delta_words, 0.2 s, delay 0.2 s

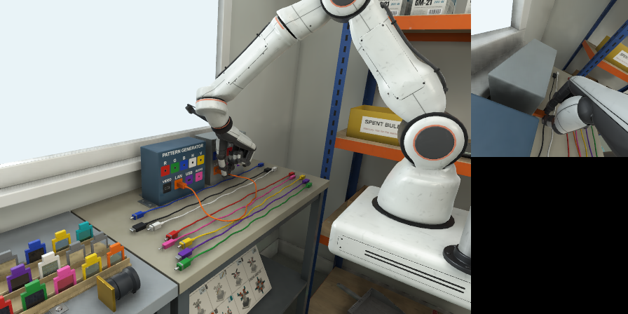R -7 368 1002, -11 99 10, 71 1 70, 0, tips 22 58 177, 28 79 179, 9 62 94, -14 58 84, -30 58 76. Base. Camera 427, 2 30 95, 100 -6 0

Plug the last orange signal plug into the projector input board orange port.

R left 7 up 2 away 2 cw 2t502524490i500473489m500500496r499502496l500501497 B500500500
